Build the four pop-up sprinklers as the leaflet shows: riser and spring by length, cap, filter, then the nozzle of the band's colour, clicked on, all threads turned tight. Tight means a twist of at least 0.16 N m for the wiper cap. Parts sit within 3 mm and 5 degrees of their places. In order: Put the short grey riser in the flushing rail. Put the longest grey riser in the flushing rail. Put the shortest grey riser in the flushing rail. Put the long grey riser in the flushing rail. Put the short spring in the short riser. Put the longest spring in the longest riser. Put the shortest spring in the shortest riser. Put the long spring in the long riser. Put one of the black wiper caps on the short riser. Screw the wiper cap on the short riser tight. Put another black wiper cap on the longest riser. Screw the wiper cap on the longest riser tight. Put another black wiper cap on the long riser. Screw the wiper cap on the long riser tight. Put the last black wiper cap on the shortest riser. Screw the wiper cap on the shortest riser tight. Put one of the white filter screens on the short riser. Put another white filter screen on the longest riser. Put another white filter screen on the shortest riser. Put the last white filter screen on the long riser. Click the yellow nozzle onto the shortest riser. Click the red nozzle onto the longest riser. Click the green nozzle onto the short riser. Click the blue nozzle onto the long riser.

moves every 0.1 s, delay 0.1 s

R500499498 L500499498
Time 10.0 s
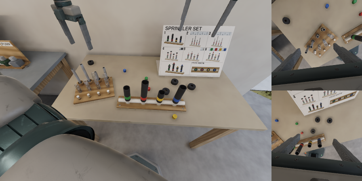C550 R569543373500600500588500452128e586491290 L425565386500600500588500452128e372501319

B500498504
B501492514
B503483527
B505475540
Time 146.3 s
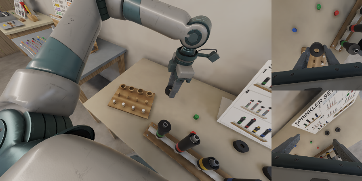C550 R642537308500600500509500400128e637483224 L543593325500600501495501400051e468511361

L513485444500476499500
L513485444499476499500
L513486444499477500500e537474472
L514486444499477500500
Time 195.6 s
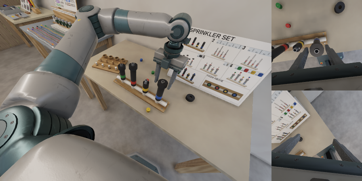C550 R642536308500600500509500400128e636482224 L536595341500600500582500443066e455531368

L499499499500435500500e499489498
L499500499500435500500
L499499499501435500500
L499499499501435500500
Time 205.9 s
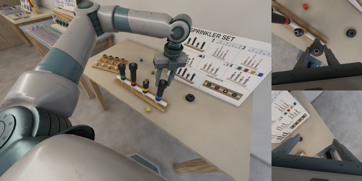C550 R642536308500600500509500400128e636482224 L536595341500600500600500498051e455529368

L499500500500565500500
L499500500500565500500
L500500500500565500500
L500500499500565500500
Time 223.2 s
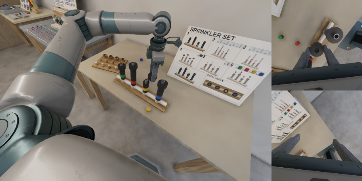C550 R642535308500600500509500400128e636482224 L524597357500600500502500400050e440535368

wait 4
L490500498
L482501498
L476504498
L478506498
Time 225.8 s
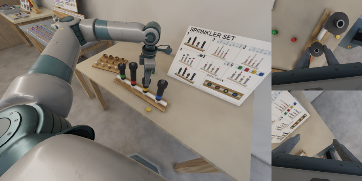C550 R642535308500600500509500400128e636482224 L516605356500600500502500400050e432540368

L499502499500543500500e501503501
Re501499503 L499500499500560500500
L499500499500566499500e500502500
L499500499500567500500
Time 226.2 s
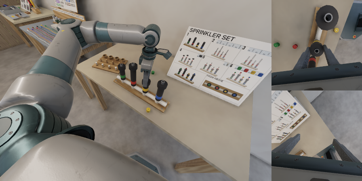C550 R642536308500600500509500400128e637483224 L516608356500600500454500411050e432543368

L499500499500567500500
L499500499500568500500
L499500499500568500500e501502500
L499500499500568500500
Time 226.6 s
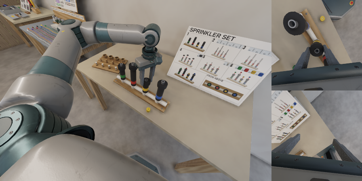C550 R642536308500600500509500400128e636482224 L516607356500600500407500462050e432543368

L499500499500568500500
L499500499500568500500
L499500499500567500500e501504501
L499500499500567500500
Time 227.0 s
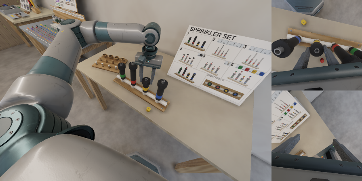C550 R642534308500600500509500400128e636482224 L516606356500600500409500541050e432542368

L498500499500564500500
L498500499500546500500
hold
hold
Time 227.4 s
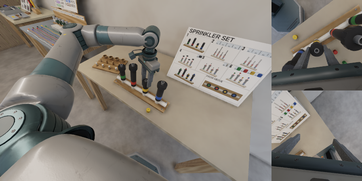C550 R642537308500600500509500400128e637483224 L516608356500600500460500592050e432546368

hold
hold
L499499499500500500500
hold
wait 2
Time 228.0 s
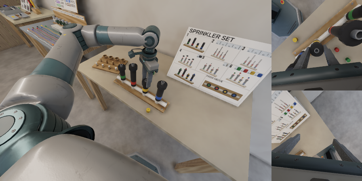C550 R642537308500600500509500400128e637483224 L516608356500600500467500594050e432546368

L499499499500500500500
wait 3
L499499499500500500516
hold
hold
L499499500500486500500
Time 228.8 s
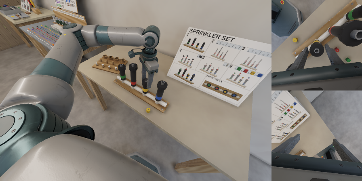C550 R642537308500600500509500400128e637483224 L516608356500600500467500594066e432546368

L499500500500465500500
L499500500500447500500
L499500499500438500500
L499499499500435500500e502497500
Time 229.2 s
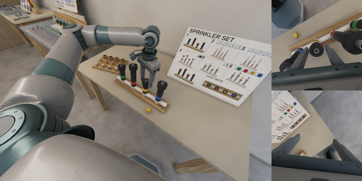C550 R642537308500600500509500400128e637483224 L516608356500600500439500579066e432546368

L499499499500435500500
L500499499500435500500
L499499499500435500500
L499499499500435500500e502497500
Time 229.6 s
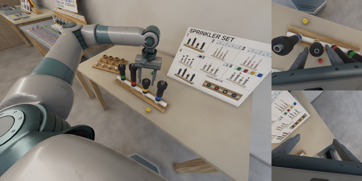C550 R642537308500600500509500400128e637483224 L516608356500600500401500514066e432546368

L499499499500435500500
L500499499500435500500
L500499499500435500500
L500500500500435500500
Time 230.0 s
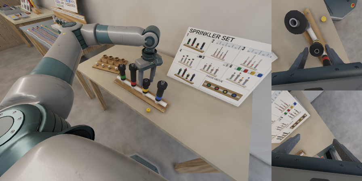C550 R642537308500600500509500400128e637483224 L516608356500600500420500441066e432545368

L499500500500435500500e502497500
L499499499500435500500
L499499499500435500500
L499499499500435500500
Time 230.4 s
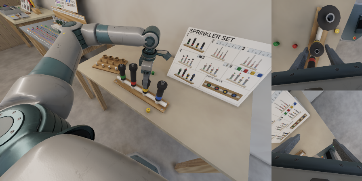C550 R642537308500600500509500400128e637483224 L516609356500600500484500401066e432544368

L500499499500435500500e502497500
L500499499500436500500
L500499499500436500500
L499499499500435500500
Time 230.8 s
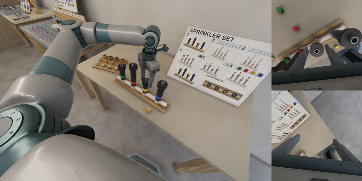C550 R642536308500600500509500400128e637483224 L516608356500600500558500418066e432542368

L499499499500435500500
L499499499500435500500e501496500
L499499499500435499500
L500499499500435499500
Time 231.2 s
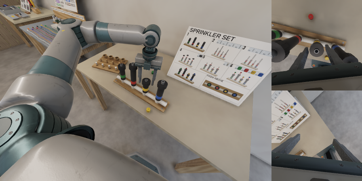C550 R642536308500600500509500400128e637482224 L516607356500600500598500481066e432541368

L500499499500435499500
L500499499500435500500
L499499500500435500500
L499499500500449500500e502496500
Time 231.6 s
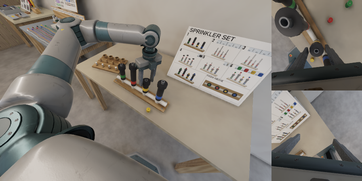C550 R642536308500600500509500400128e637482224 L516607356500600500583500556066e432541368

L499499500500470500500
L500499499500488500500
hold
hold
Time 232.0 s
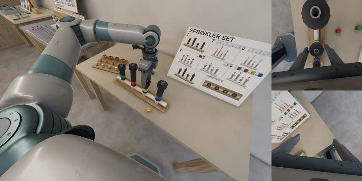C550 R642537308500600500509500400128e637483224 L516608356500600500550500587066e432540368

L499499499500500499478
hold
L499499500
hold
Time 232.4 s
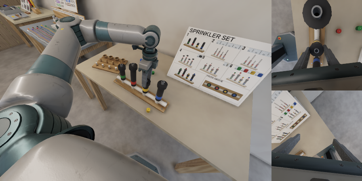C550 R642537308500600500509500400128e637483224 L516608356500600500549500587051e432540368

L499499500500501500492
L499499500501514500500
L499499500501534500500
L499499500500552500500
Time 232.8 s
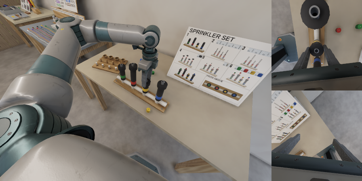C550 R642537308500600500509500400128e637483224 L516608356500600500556500583051e432540368

L499500500500562500500
L499500500500565500500e502503501
Re500500503 L499500500501565500500
L499500500501565500500e502500500
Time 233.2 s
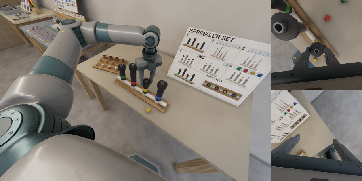C550 R642537308500600500509500400128e637483224 L516609356500600500597500525051e432543368

L500499500500565500500
L500499500500566500500
L500499500500565499500
L500499500500565499500e502502500
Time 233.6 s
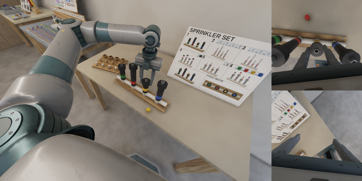C550 R642536309500600500509500400128e637482224 L516608356500600500582500443051e432542368

L500499500500565499500
L500499500500566499500
L500500500500566499500
L500500500500565499500e502502500
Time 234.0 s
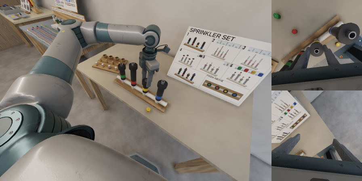C550 R642536309500600500509500400128e637482224 L516608356500600500528500404051e432542368

L500500500500565499500
L500500500500565500500
L500500499500566500500
L500500499500565500500
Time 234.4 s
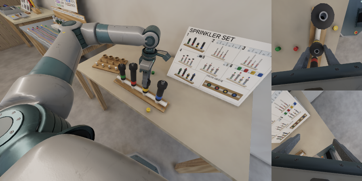C550 R642536309500600500509500400128e637483224 L516608357500600500453500412051e432544368

L500500499500565500500e501502501
Re501499503 L500500499500565500500
L500499499500565500500
L500499499500565500500e503501500
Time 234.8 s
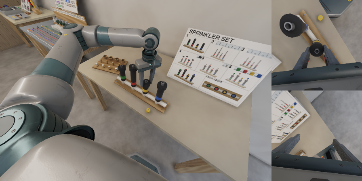C550 R642538309500600500509500400128e637483224 L516610356500600500405500470051e432546368

L500499499500565500500
L500499499500565500500
L499499499500565500500
L499499499500565500500
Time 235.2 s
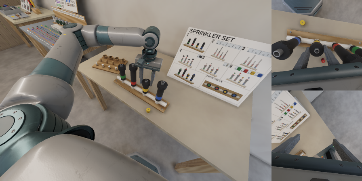C550 R642537308500600500509500400128e637483224 L516609356500600500411500545051e432546368

L499499499500565500500e502501500
L499499499500552500500
L499499499500531500500
hold
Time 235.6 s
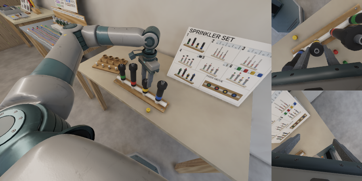C550 R642537308500600500509500400128e637483224 L516609356500600500461500592051e432546368

hold
hold
L499499499500500500515
hold
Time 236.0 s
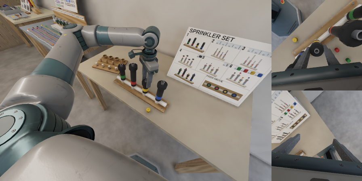C550 R642537308500600500509500400128e637483224 L516609356500600500466500594051e432546368

hold
hold
hold
L500499500500487500500
L500499499500466500500
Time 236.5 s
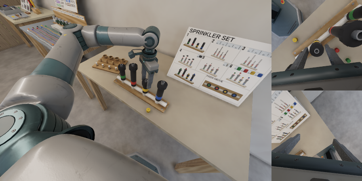C550 R642537308500600500509500400128e637483224 L516609356500600500466500594066e432546368

L499499499500447500500
L499500499500438500500e502498500
L499500499500436500500
L499499499500435500500
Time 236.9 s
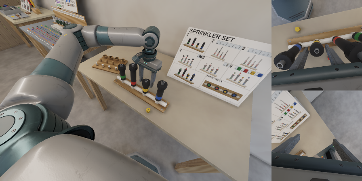C550 R642537308500600500509500400128e637483224 L516609356500600500419500558066e432546368

L499499499500435500500
L499499500500435500500
L499499500500435500500e502497500
L500499499500435500500
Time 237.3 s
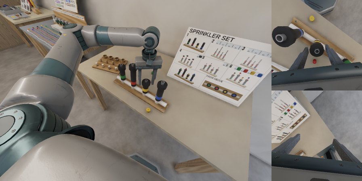C550 R642537308500600500509500400128e637483224 L516609356501600500401501485066e432546368

L500499499500435500500
L500499499500435500500
L499499499500435500500e503497500
L499499499500435500500
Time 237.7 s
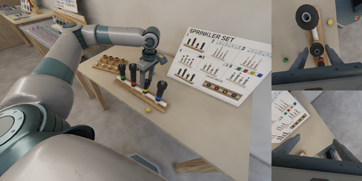C550 R642537308500600500509500400128e637483224 L516609356500600500440500420066e432545368

L499499499500435500500
L499500499500435500500
L499499499500435500500e503497500
L500499499500435500500
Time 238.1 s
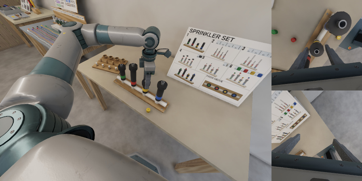C550 R642537308500600500509500400128e637483224 L516609356500600500513500401066e432544368

L500499499500435500500
L500499500500435499500
L499499499500436499500
L499499499500436499500e499498500
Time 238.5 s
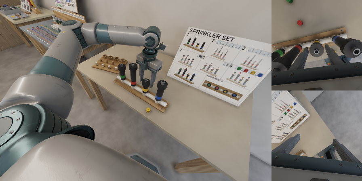C550 R642537308500600500509500400128e637483224 L516609356500600500584500446066e432543368

L499499499499435500500
L499499500499435500500
L499500499500435500500e501497500
L499499499500435500500
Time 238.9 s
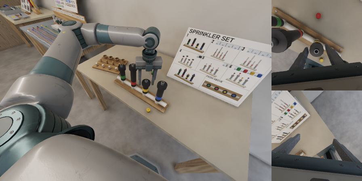C550 R642538308500600500509500400128e637483224 L516610356500600500599500510066e432543368

L499499499500435500500
L500499499500435500500
L500499499500449500500
L500499499500469500500
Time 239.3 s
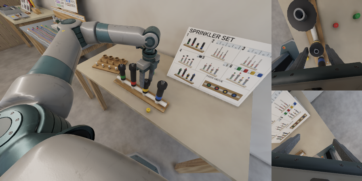C550 R642537308500600500509500400128e637483224 L516609356500600500559500581066e432542368

hold
hold
hold
L499499499500501500478
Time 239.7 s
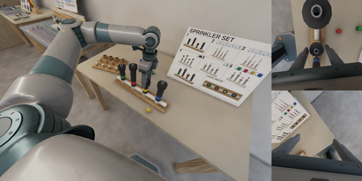C550 R642537308500600500509500400128e637483224 L516609356500600500549500587066e432542368

hold
hold
hold
hold
L499500500500513500493e501498500
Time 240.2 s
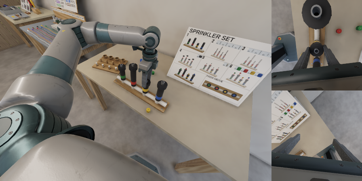C550 R642537308500600500509500400128e637483224 L516609356500600500550500587051e432542368

L499500500500534500500
L499500500500553500500
L499500500500562500500
L499500500500564499500
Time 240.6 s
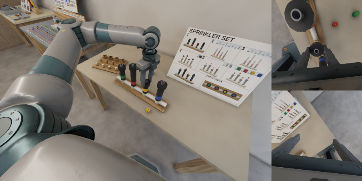C550 R642537308500600500509500400128e637483224 L516609356500600500580500560051e432542368

L500500500500564499500e501502500
L500500500500565500500
L500500500500565500500
L500500500500565499500
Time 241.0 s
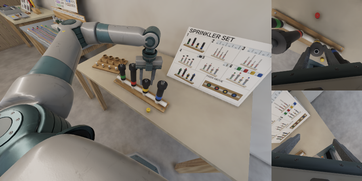C550 R642537309500600500509500400128e637483224 L516609356500600500599500487051e432542368

L500500500500565499500
L500500500500565499500e500502500
L500500500500565499500
L500500500500565499500
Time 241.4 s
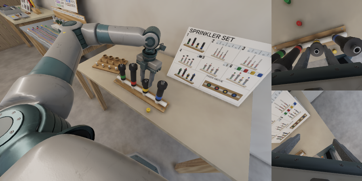C550 R642537309500600500509500400128e637483224 L516609356500600500562500422051e432544368

L500500500500565499500
L500500500500565499500e500502500
L500500499500565500500
L500500499500565500500
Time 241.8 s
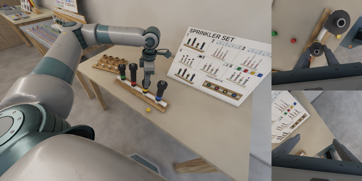C550 R642537309500600500509500400128e637483224 L516609356500600500490500401051e432545368

L500500499500565500500
L500500499500565500500
L500500499500565500500e502501500
L500500499500565500500
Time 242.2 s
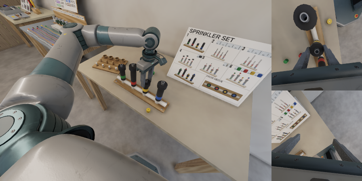C550 R642537308500600500509500400128e637483224 L516609356500600500417500444051e432545368

L500500499500565500500
L500500499500565500500
L500500499500565500500e502502501
L500500499500565500500
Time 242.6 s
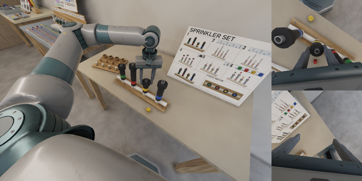C550 R642536308500600500509500400128e637482224 L516608356500600500400500508051e432545368

L500500499500565500500
L500500499500565500500
L499500499500565500500
L499500499500552500500
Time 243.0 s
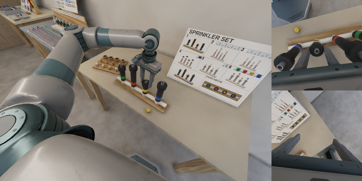C550 R642538308500600500509500400128e637483224 L516611356500600500434500575051e432548368

L499500499500531500500
hold
R499499499
hold
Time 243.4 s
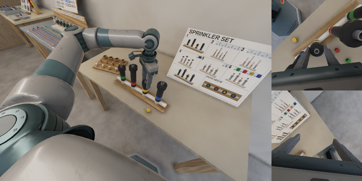C550 R642538308500600500509500400128e637483224 L516611356500600500466500594051e432549368

L499499499500500500516
hold
hold
hold
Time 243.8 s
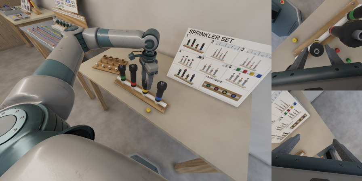C550 R642538308500600500509500400128e637483224 L516611356500600500466500594067e432549368

hold
L500499500500486500500
L500499500500466500500
L500500499500447500500
L499500499500438500500
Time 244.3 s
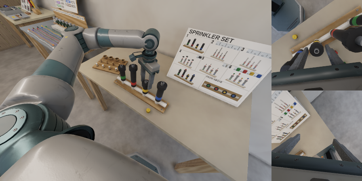C550 R642538308500600500509500400128e637483224 L516611356500600500446500584067e432549368

L499499499500436500500e502497501
L499499499500435500500
L499499499500435500500
L499499499500435500500
